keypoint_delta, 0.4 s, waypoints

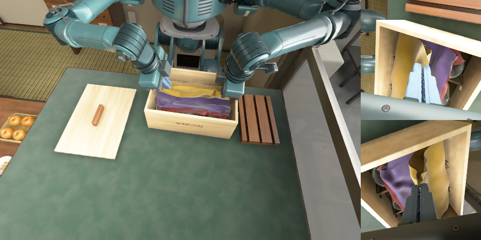R -32 464 415, 34 91 24, 15 -30 94, 2. L 148 464 392, 0 95 30, -14 30 -94, 2. Base. Camera 1342, 2 85 52, 100 -2 0

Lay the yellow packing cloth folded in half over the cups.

R497516483501499504500502496 L497516482501498504499501495 B500500500
